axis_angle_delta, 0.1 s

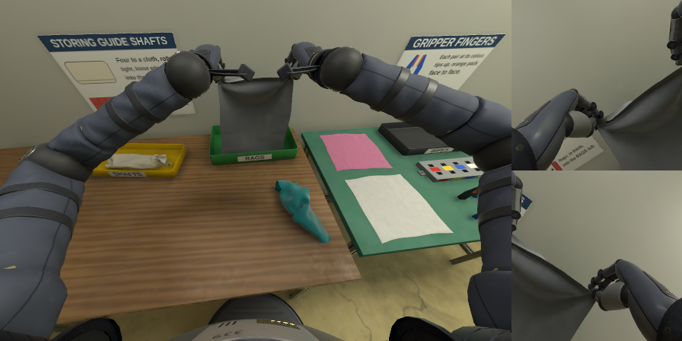R 686 -105 1175, 64 14 -75, 74 14 66, 0, tips 18 47 122, 26 56 126, 5 53 125, -13 49 122, -28 51 109. L 663 106 1175, 66 0 -75, -75 -2 -66, 0, tips 16 -57 117, 25 -46 124, 3 -51 125, -12 -47 122, -27 -49 110. Base. Head 0 48. Camera 129 0 1366, 67 0 -74, 0 -100 0

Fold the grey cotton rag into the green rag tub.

right position: 1.2 0.1 -0.8; rotation: 0.00 1.00 0.00 1.0; thumb: 0.1 2.3 -1.2; index: -0.6 -1.7 -0.8; middle: 0.0 -0.6 -0.4; ring: 0.0 0.0 0.0; little: 0.0 0.0 0.0
left position: 1.3 0.2 -0.8; rotation: 0.00 1.00 0.00 1.5; thumb: 0.3 -1.2 -0.7; index: -0.5 1.0 -0.5; middle: 0.1 0.8 -0.4; ring: 0.0 0.0 0.0; little: 0.0 0.0 0.0
base: 0.0 0.0 0.0
